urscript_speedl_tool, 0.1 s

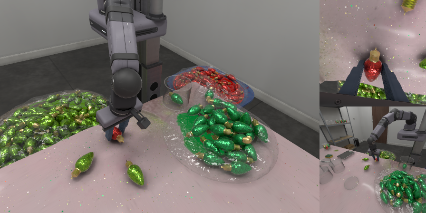R -126 512 449, -23 94 25, -74 0 -67, 41. Camera 535, 4 65 76, 100 -6 0

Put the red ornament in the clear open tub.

speedl(in_tool([-0.022, -0.024, -0.055, 0.00, 0.00, 0.00]), a=5)
rq_move(177)
